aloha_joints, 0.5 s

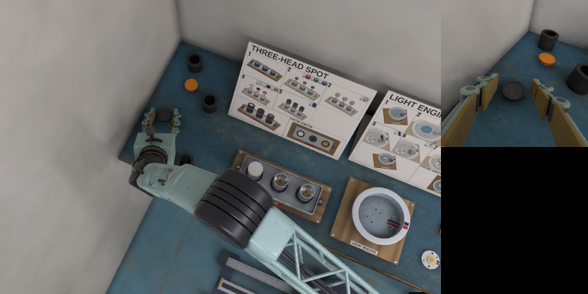R joints 11 60 89 -97 44 -38, 982 -422 35, 31 -77 -57, -93 -37 0, 70. Torso joints 89. Base. Camera 571 40 1412, 12 -30 -95, -92 -40 1
[0.190, 1.041, 1.560, -1.699, 0.776, -0.668, 0.40, 0.089, 0.000, 0.000, 0.000]

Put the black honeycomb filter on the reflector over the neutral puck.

[0.190, 1.042, 1.559, -1.700, 0.776, -0.667, 0.21, 0.089, 0.000, 0.000, 0.000]
